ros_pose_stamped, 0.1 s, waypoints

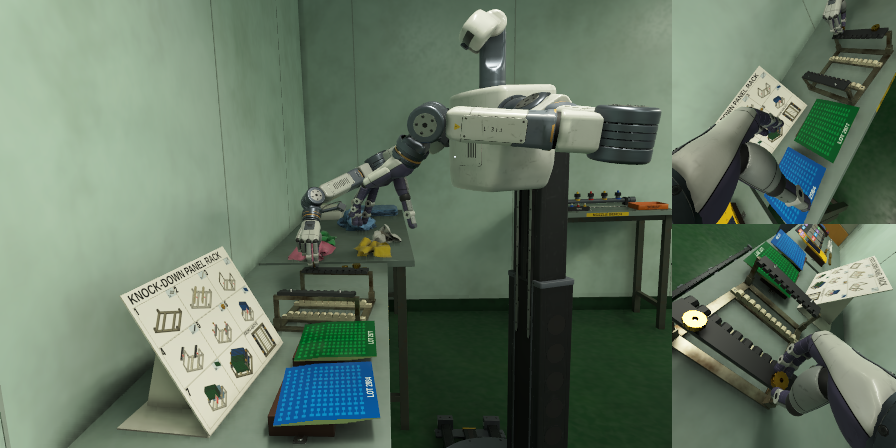R 513 -305 955, -1 -1 -100, 38 92 -1, 18, tips 13 28 124, 23 61 125, 6 62 125, -10 43 56, -22 41 51. L 476 295 1174, 0 -1 -100, -64 77 -1, 96, tips 15 12 123, 21 -106 124, 4 -106 125, -13 -107 122, -28 -104 102. Base. Camera 816 1234 1336, -24 -96 -16, -97 25 -5
right_pose: {position: {x: 0.5133, y: -0.3055, z: 0.9550}, orientation: {x: -0.195, y: -0.981, z: 0.005, w: 0.003}}
right_gripper: {position: 0.0183}
right_thumb: {thumb_x: 0.0134, thumb_y: 0.0279, thumb_z: 0.1240}
right_index: {index_x: 0.0234, index_y: 0.0607, index_z: 0.1254}
right_middle: {middle_x: 0.0055, middle_y: 0.0617, middle_z: 0.1251}
right_ring: {ring_x: -0.0101, ring_y: 0.0426, ring_z: 0.0561}
right_little: {little_x: -0.0220, little_y: 0.0415, little_z: 0.0506}
left_pose: {position: {x: 0.4760, y: 0.2947, z: 1.1742}, orientation: {x: 0.340, y: -0.940, z: 0.003, w: 0.000}}
left_gripper: {position: 0.0960}
left_thumb: {thumb_x: 0.0151, thumb_y: 0.0120, thumb_z: 0.1231}
left_index: {index_x: 0.0211, index_y: -0.1057, index_z: 0.1242}
left_middle: {middle_x: 0.0040, middle_y: -0.1062, middle_z: 0.1253}
left_ring: {ring_x: -0.0125, ring_y: -0.1069, ring_z: 0.1215}
left_little: {little_x: -0.0281, little_y: -0.1044, little_z: 0.1022}
base: {forward: 0.0000, left: 0.0000, turn_left: 0.000}

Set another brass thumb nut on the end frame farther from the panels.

right_pose: {position: {x: 0.5129, y: -0.3059, z: 0.9533}, orientation: {x: -0.525, y: -0.851, z: 0.001, w: 0.003}}
right_gripper: {position: 0.0034}
right_thumb: {thumb_x: 0.0184, thumb_y: 0.0479, thumb_z: 0.1180}
right_index: {index_x: 0.0221, index_y: 0.0504, index_z: 0.1221}
right_middle: {middle_x: 0.0054, middle_y: 0.0544, middle_z: 0.1216}
right_ring: {ring_x: -0.0102, ring_y: 0.0428, ring_z: 0.0561}
right_little: {little_x: -0.0215, little_y: 0.0415, little_z: 0.0510}
left_pose: {position: {x: 0.4765, y: 0.2943, z: 1.1745}, orientation: {x: 0.340, y: -0.940, z: 0.003, w: 0.000}}
base: {forward: 0.0000, left: 0.0002, turn_left: 0.000}
